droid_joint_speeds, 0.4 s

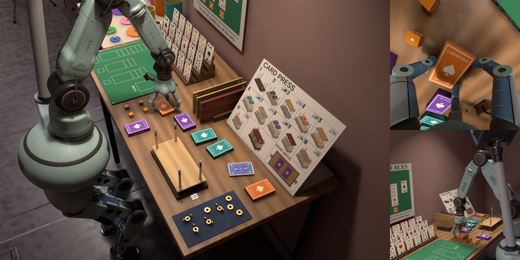R joints -4 16 131 -1 24 1, 332 26 18, 0 1 -100, 100 7 0, 72, tips 0 -47 147, 36 22 146, -36 23 146. Torso joints 227. Base. Camera -105 -1112 1079, 32 63 -71, 89 -45 0

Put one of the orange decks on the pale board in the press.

[0.12, -0.22, 0.04, 0.05, 0.18, 0.15, 0.63, 0.000, 0.000, 0.000, -0.008, 0.000, -0.001, 0.009, -0.001, -0.002, 0.000, 0.000, 0.000, 0.000]
